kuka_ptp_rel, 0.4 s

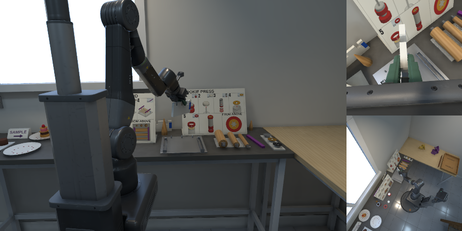R joints 20 18 114 -71 3 -102, 541 -211 251, 67 -30 -68, -46 -89 -6, 12. Torso joints 480. Base. Camera -648 -303 496, 96 12 -26, 12 -99 -2

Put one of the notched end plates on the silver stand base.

PTP_REL {A1 7.44, A2 1.55, A3 0.41, A4 -16.18, A5 -10.06, A6 8.58}
GRIP(0.0)
